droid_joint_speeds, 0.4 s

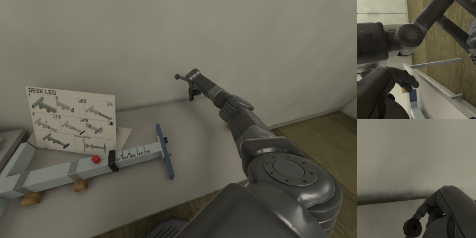R joints 65 47 -50 47 37 -70 58, 598 -580 63, -1 6 -100, 50 -86 -6, 13, tips 15 27 124, 16 67 125, 7 44 67, -10 40 59, -21 40 54. L joints -49 60 60 111 -46 104 31, 216 391 174, 49 -57 -66, 77 64 1, 81, tips 15 2 124, 23 -94 125, 6 -95 125, -10 -41 66, -22 -40 59. Torso joints 285. Base. Head -37 42. Camera 79 -51 579, 56 -45 -70, -61 -79 3

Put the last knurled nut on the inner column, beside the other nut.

[0.16, -0.12, 0.20, -0.03, 0.33, -0.61, 0.06, 1.00, 0.000, 0.000, 0.000, 0.000, 0.000, 0.000, 0.000, 0.000, -0.006, 0.000, 0.003, -0.006, -0.001, 0.002, -0.003, 0.00, 0.00, 0.00, 0.00, 0.00, 0.00, 0.00, 0.15, 0.000, 0.000, 0.000, 0.000, 0.000, 0.000, 0.000, 0.000, 0.000, 0.000, 0.000, 0.000, 0.000, 0.000, 0.000, 0.000, 0.000, 0.000, 0.000, 0.00, 0.00]
